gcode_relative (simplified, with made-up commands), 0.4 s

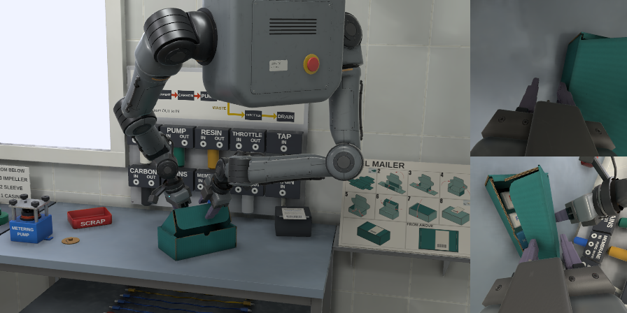R 368 -29 142, 67 -1 -74, 74 0 67, 46. L 497 -18 61, 0 -31 -95, -100 0 0, 39. Base. Camera -1215 853 731, 83 -51 -23, -53 -85 1

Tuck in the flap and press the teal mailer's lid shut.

T1 G91 G1 X-4.4 Y0.5 Z-29.9 A0.0 B-0.3 C0.1 S46.1
T2 G91 G1 X0.0 Y0.0 Z0.0 A0.0 B0.0 C0.0 S40.0
